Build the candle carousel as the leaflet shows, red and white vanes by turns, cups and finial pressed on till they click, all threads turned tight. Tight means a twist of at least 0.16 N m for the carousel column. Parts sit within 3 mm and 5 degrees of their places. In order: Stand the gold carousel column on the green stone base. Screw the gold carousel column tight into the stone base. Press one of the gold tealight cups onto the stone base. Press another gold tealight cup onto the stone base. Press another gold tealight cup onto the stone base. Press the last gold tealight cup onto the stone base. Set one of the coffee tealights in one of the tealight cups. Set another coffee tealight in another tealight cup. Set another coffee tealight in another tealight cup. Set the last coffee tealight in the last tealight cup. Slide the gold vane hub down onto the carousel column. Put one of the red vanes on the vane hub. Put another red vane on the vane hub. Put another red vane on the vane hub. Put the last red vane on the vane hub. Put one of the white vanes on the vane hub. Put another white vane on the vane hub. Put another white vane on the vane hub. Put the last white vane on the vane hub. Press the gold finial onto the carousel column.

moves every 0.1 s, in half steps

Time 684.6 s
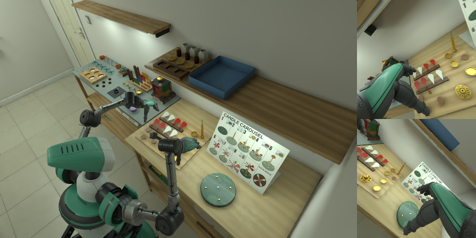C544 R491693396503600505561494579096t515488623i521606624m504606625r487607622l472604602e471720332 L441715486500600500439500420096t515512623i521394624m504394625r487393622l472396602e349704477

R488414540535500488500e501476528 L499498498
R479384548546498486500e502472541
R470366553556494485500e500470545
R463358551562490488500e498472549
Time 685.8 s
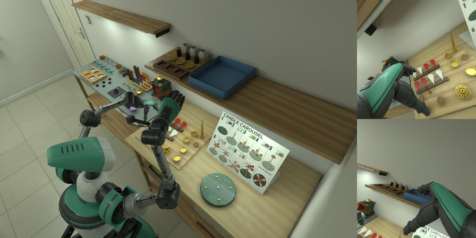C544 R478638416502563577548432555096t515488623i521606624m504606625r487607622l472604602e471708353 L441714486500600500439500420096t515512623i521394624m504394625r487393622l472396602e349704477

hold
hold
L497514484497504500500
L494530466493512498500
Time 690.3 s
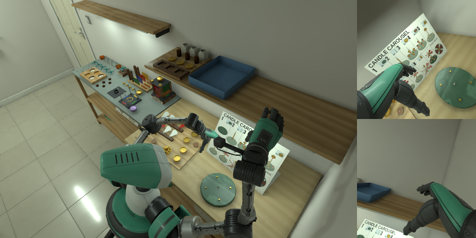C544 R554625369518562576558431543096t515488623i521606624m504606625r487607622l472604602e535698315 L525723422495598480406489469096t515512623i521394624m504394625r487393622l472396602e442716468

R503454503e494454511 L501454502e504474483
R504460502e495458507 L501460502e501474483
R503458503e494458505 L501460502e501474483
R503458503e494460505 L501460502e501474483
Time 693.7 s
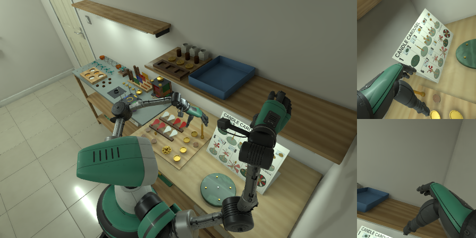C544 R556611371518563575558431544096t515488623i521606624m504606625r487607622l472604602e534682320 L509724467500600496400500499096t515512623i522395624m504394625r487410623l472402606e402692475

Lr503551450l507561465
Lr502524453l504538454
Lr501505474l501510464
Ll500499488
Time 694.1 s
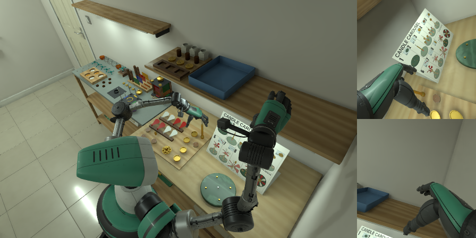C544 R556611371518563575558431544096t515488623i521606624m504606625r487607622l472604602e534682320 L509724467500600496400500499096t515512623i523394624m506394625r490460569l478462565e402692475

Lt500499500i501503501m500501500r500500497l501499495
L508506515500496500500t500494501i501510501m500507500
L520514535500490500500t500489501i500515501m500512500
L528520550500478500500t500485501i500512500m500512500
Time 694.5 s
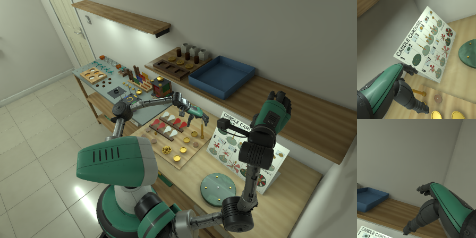C544 R556611371518563575558431544096t515488623i521606624m504606625r487607622l472604602e534682320 L511725470500600496400500495089t515506624i524405626m506400625r490460566l479461560e404693475

L530524556502464499500t500487500i500511500m500512500
L522526561502460499500t500488500i500511500m500512500
L507528566502466499500t500487500i500512500m500512500e504500499
L495534579500488500500t500487500i500511500m500512500e498514504
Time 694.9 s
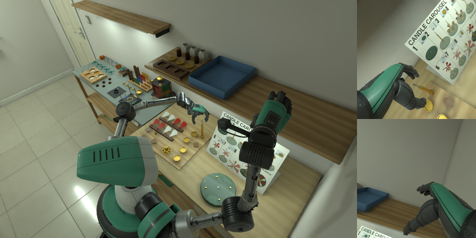C544 R557611371518563575558431544096t515488623i521606624m504606625r487607622l472604602e534682320 L516731483501600497405500470058t515490624i524419626m506416625r490460566l479461560e408693474

L487538594500512500500t500489500i500512500m500512500e502532509
L491538590502522499500t500491500i500511500m500512500e509536508
L501534571502518499500t500491500i500506500m500510500e518530503
L511524530t500497500i500504500m500505500e518518500
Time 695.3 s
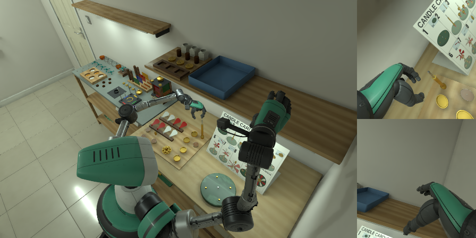C544 R556611372518564575558431544096t515488623i521606624m504606625r487607622l472604602e534682320 L515739501501600496402500480031t515477624i524432626m506430625r490460566l479461560e410699475

L513516491t500497500m500503500e510504499
L510510469i500502500
L508504469t501490498i499505499m500505499r500500499l500500498
L503500482t500498500i500500499m501501500r500500501l500500499
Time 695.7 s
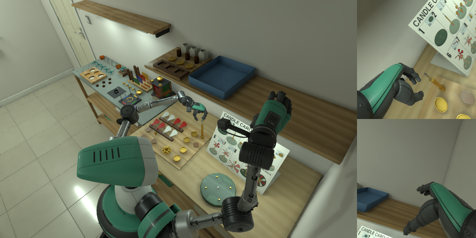C544 R556611371518563575558431544096t515488623i521606624m504606625r487607622l472604602e534682320 L517742497501600497402500481024t515473624i524435625m506434625r490460566l479461560e411700475

L501500492i500499500r500500501
Lr500500501l500500501
L500500500m500499500
hold
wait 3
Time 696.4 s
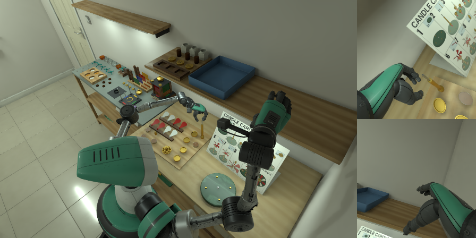C544 R556611371518564575558431544096t515488623i521606624m504606625r487607622l472604602e534682320 L517742496501600497402500481024t515473624i524434625m507434625r490460566l478461560e411700475

L502502487500502500500
L505504472
L506506465
L506508465
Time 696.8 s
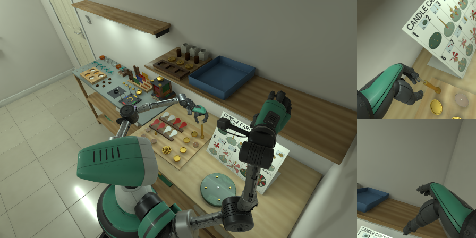C544 R556611371518564575558431544096t515488623i521606624m504606625r487607622l472604602e534682320 L518743492501600497402500482024t515473624i524434625m507434625r490460566l478461560e411700475

L506508468
L504506475
L502502487
hold
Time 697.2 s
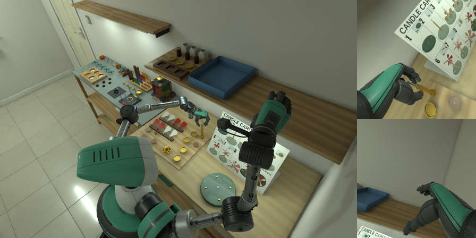C544 R556611371518563575558431544096t515488623i521606624m504606625r487607622l472604602e534682320 L519744487501600497402500482024t515473624i524434625m507434625r490460566l478461560e411700475

hold
Lt500494500i500505500m500505500
hold
Li500506500m500505500
Lt500495500i500506500m500505500
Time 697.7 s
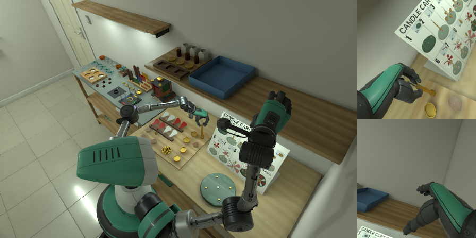C544 R556611371518563575558431544096t515488623i521606624m504606625r487607622l472604602e534682320 L519744487501600497402500482014t515467624i524439626m507439625r490460566l478461560e411700475

Lt500496500i500506500m500505500
Lt500495500i500506500m500505500
Lt500500499i500506500m500500499
Lt500496499i500502499m500502499
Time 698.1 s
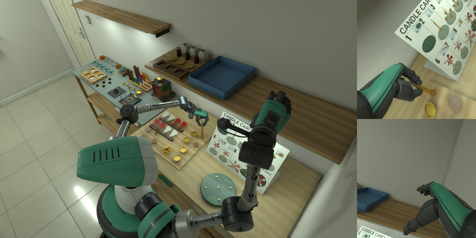C544 R556611371518563575558431544096t515488623i521606624m504606625r487607622l472604602e534682320 L519744487501600497402500482008t515466625i524445626m507442626r490460566l478461560e411700475

Lt501488496i499504497m499506497r500500498l501500498
Lt501484495i498505497m499508497r500500497
Ll501499497
Lt501487496r500500497
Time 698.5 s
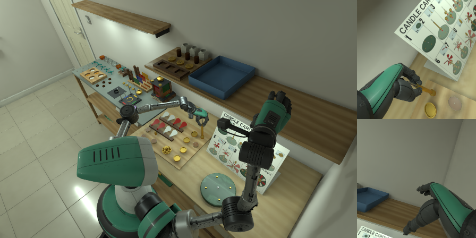C544 R556611371518564575558431544096t515488623i521606624m504606625r487607622l472604602e534682320 L519745487501600497402500482005t515464624i524445625m506442625r490460564l479461558e411700475

Lr500500497l501500497
Lr500500497l500500498
hold
L500490500r500500497l500500498
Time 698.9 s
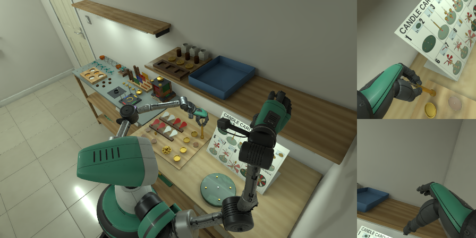C544 R556611371518563575558431544096t515488623i521606624m504606625r487607622l472604602e534682320 L519744487501600497402500482005t516464624i523445625m506442625r490460561l479460555e411700475

L500474500
L499456498t500486496i499506498r500499497l500499498e503476495
L499446496500498500500t501485494i499507497m500509496l500499498e502474493
L494446476500492500500t501483494i498508497m500510496r500499498
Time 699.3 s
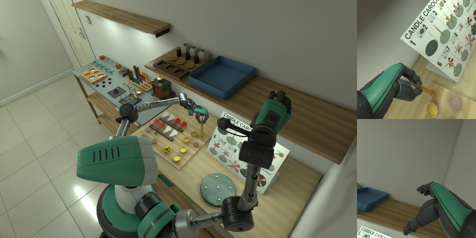C544 R556611371518563575558431544096t515488623i521606624m504606625r487607622l472604602e534682320 L519737487501600497402500481005t515463624i524445625m506442626r490459558l478460552e411696474

L486458445500484500500t501482493i498508497m500511495r500499499l500499499
L484468413500478500500l500499499
L485480386500472500500r500499499
L493490371500468500500e510454481
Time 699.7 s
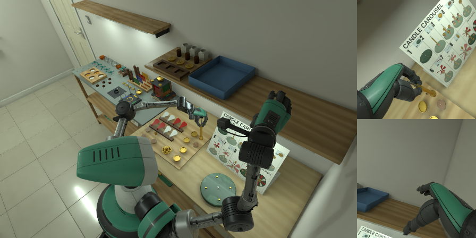C544 R556611371518564575558431544096t515488623i521606624m504606625r487607622l472604602e534682320 L516730470501600497406500466004t515463624i524446625m507442626r490459557l478459551e408690473

L503500367498466501500e534450472
L514504368498466501500r499498499e558452463
L524506370498464501500e574456454
L531506372498464501500e590460439
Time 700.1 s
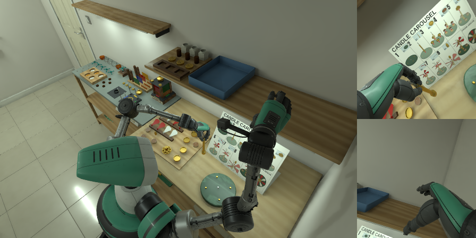C544 R556611371518564575558432544096t515488623i521606624m504606625r487607622l472604602e534682320 L518732442502600498417500444004t515463624i524446625m507442626r490457556l478458551e419680465

L535502373500466500500e595464427
L536502372500468500500e596472415
L538500373499468498500e594478404
L536500375499470498500
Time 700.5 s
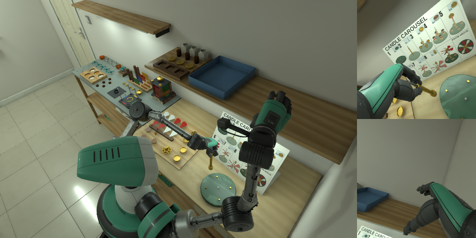C544 R557611371518564575558431544096t515488623i521606624m504606625r487607622l472604602e534682320 L526732415502600498434500425004t515463624i524446625m507442626r490457556l478458551e439673448

L533500380500472500500e585520409
L525502395498476501500e577544427
L518502420497480500500e560548444
L507506451499486498500e541540464
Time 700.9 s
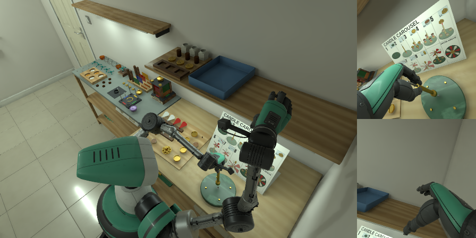C544 R557611371518563575558431544096t515488623i521606624m504606625r487607622l472604602e534682320 L532733392502600498448499414004t515463624i524446625m507442626r490457556l478458551e455680431

L501516477
L499516496
L498508501500500500500
hold
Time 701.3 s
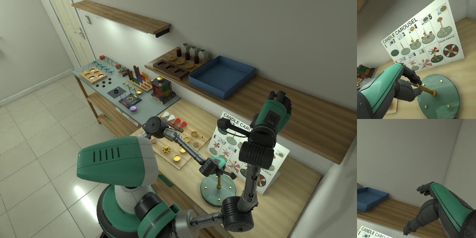C544 R556611371518564575558431544096t515488623i521606624m504606625r487607622l472604602e534682320 L532736390503600498451500413004t515463624i524446625m507442626r490457556l478458551e458684429

L500498500
hold
hold
hold
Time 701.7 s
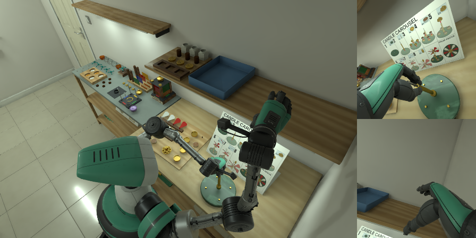C544 R557611371518563575558431544096t515488623i521606624m504606625r487607622l472604602e534682320 L532736390502600498451500413004t515463624i524446625m507442626r490457556l478458551e458684429

hold
hold
L497504503503500500500
L495508507504500502500
